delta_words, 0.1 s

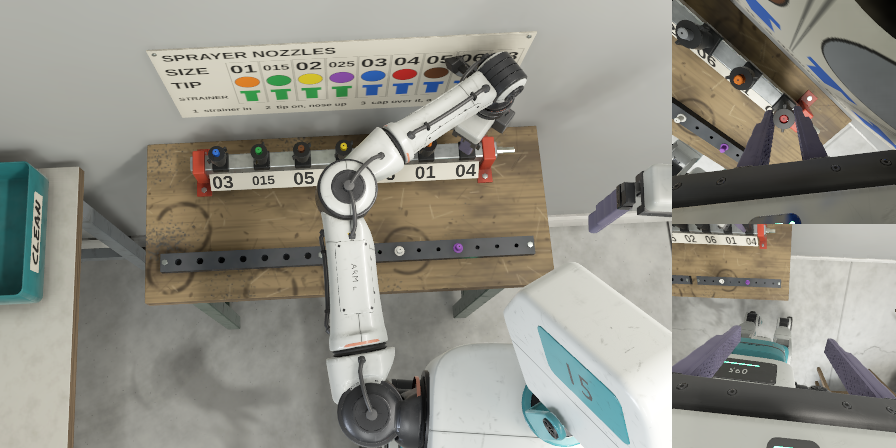R 394 905 230, 0 100 0, 100 0 -6, 128. L 243 1279 491, 0 100 0, 60 0 80, 30. Base. Camera 1399, -1 97 25, 100 1 0

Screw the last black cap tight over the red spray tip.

L down 7 close 10 B500500500
